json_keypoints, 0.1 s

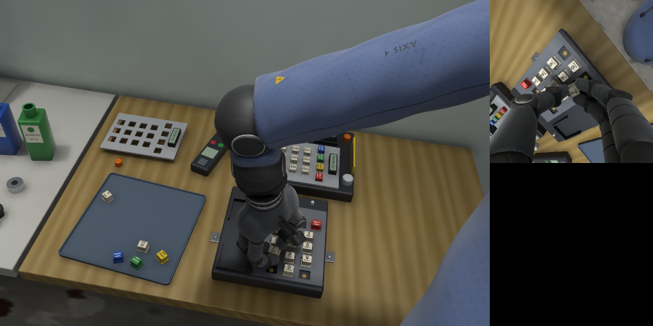R 586 -152 69, 19 -15 -97, -73 64 -25, 7, tips 0 -15 176, 15 15 178, -15 13 178. Base. Camera 64 -184 806, 69 14 -71, 25 -97 6
{"arm": {"points": [562.3, -133.3, 185.1, 595.4, -160.2, 72.1, 575.9, -143.2, 65.5], "thumb": [0.0, -14.8, 176.4], "index": [15.2, 15.3, 177.6], "middle": [-15.2, 13.5, 177.8]}, "base": [0.0, 0.0, 0.000]}

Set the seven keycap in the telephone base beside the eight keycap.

{"arm": {"points": [556.7, -135.8, 183.1, 592.6, -158.0, 70.3, 577.0, -146.7, 64.9], "thumb": [0.0, -11.7, 175.3], "index": [15.2, 11.9, 176.2], "middle": [-15.2, 12.7, 177.5]}, "base": [0.0, 0.0, 0.001]}
